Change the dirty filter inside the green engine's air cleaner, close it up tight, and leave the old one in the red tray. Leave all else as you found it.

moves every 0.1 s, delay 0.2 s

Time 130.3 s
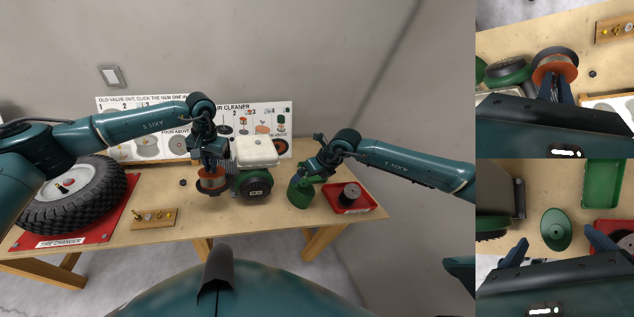C542 R562612351489595529593500536110e619554280 L475595341501600500420501560013e412541302 E495542

L500499501501514501500
hold
hold
R499512505 L500500501500500500529
R497523508 L500500501500496500500
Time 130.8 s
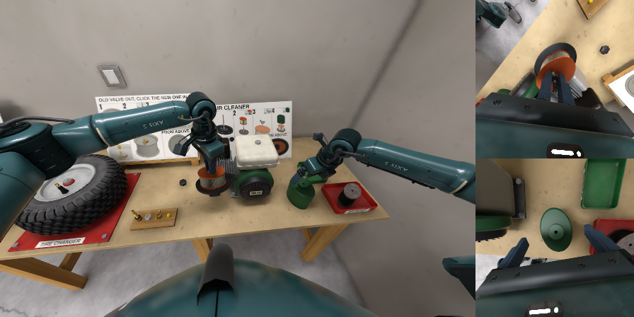C542 R562612351489595529593500536110e619554280 L475595341500600500436500577013e412541302 E495542

R497530507 L500501500500475500500
R499530504 L500501500500452500500
R500530500 L500500499500441499500
R500530500 L500500500500438499500
R500528500 L500500500500438500500
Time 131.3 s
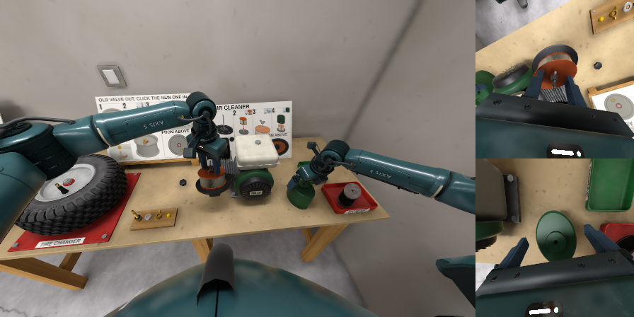C542 R560628354489595529593500536110e616560283 L475595341500600500402500519042e412542302 E495542

R500524500 L500500500500438500500
R500514499 L500500499500439499500
L500500499501439499500
L500500500501438499500
L501500500500439499500
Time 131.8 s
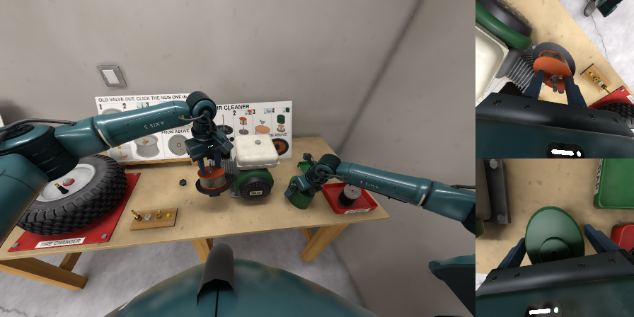C542 R560637354489595529593500536110e614563283 L475595341500600500441500419042e412543302 E495542

L500500500500439499500
L500500500500438499500e500499500
L500500500500437499500
L500500500500438500500
L500501500500438500500
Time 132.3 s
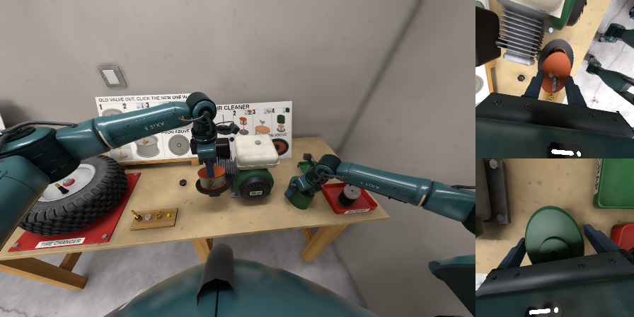C542 R561637354489595529593500536110e614563283 L475595341500600500548500412042e412544302 E495542

L500500500500439499500
L500500500500438499500
L500500500500438500500
L500500500500438500500
L500500500501439499500
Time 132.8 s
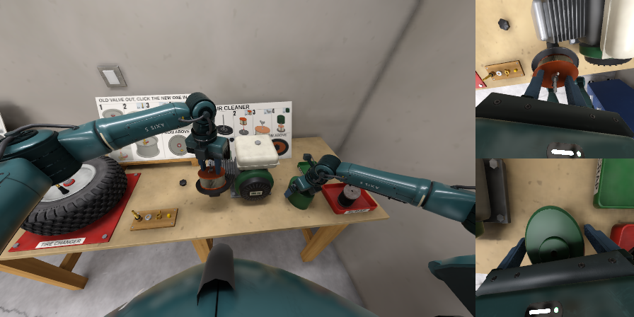C542 R561637354489595529593500536110e614563283 L475596341500600499600500504042e412545302 E495542

L500500500501438499500
L500500500500438499500
L500500500500438499500e501499501
Re501497502 L500500500500439500500
L500500500500438500500
